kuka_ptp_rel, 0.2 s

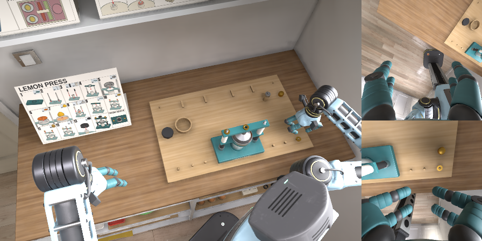R joints 101 137 -91 135 -88 103 -57, 184 -470 1044, -4 6 -100, -56 -82 -3, 33, tips 18 -25 109, 19 25 109, -19 25 109, -19 -25 110. L joints 160 35 -129 73 -42 115 -61, 411 260 1386, 0 0 -100, 0 -100 0, 112, tips 19 66 131, 19 -66 131, -19 -66 131, -19 66 131. Torso joints 757. Base. Camera 173 210 2047, 33 -32 -89, -69 -72 0

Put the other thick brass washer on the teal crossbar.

R: PTP_REL {A1 -6.19, A2 1.75, A3 -6.66, A4 -5.14, A5 -4.39, A6 -11.93, A7 -21.41}
